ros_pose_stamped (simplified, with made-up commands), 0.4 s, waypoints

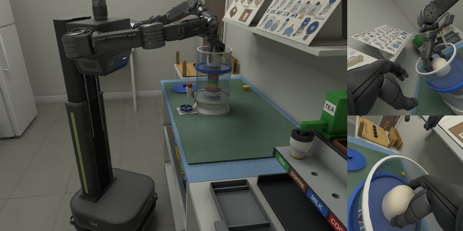R 541 218 283, 1 -1 -100, 31 95 -1, 68, tips 13 2 105, 20 84 106, 6 81 105, -8 34 53, -18 33 49. L 483 378 393, 31 -20 -93, -78 50 -37, 48, tips 13 -9 104, 20 -69 105, 5 -70 105, -9 -34 56, -18 -33 50. Base. Camera 814 -1079 603, -32 84 -43, 94 35 -1
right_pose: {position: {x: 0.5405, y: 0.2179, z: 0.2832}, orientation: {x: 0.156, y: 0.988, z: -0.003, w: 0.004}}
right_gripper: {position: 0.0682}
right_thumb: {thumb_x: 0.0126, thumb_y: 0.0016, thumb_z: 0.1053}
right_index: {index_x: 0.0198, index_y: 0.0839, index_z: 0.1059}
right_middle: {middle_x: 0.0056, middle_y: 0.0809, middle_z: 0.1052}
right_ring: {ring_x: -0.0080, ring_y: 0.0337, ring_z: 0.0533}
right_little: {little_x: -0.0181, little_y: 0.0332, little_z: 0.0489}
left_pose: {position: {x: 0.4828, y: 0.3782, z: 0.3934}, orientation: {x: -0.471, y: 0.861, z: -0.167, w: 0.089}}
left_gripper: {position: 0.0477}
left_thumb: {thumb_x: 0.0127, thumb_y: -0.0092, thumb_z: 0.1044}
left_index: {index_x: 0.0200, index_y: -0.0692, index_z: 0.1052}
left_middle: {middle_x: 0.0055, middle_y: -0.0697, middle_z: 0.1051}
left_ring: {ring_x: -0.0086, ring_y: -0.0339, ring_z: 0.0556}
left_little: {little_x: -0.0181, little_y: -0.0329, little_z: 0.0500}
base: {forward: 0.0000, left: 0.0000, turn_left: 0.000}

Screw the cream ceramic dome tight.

right_pose: {position: {x: 0.5392, y: 0.2186, z: 0.2830}, orientation: {x: 0.574, y: 0.819, z: 0.003, w: -0.001}}
right_gripper: {position: 0.0532}
right_thumb: {thumb_x: 0.0129, thumb_y: 0.0091, thumb_z: 0.1053}
right_index: {index_x: 0.0201, index_y: 0.0806, index_z: 0.1071}
right_middle: {middle_x: 0.0053, middle_y: 0.0751, middle_z: 0.1052}
right_ring: {ring_x: -0.0079, ring_y: 0.0336, ring_z: 0.0506}
right_little: {little_x: -0.0170, little_y: 0.0331, little_z: 0.0465}
left_pose: {position: {x: 0.4827, y: 0.3784, z: 0.3933}, orientation: {x: -0.471, y: 0.862, z: -0.166, w: 0.090}}
left_gripper: {position: 0.0480}
left_thumb: {thumb_x: 0.0129, thumb_y: -0.0088, thumb_z: 0.1044}
left_index: {index_x: 0.0201, index_y: -0.0690, index_z: 0.1052}
left_middle: {middle_x: 0.0055, middle_y: -0.0698, middle_z: 0.1051}
left_ring: {ring_x: -0.0086, ring_y: -0.0338, ring_z: 0.0561}
left_little: {little_x: -0.0179, little_y: -0.0329, little_z: 0.0501}
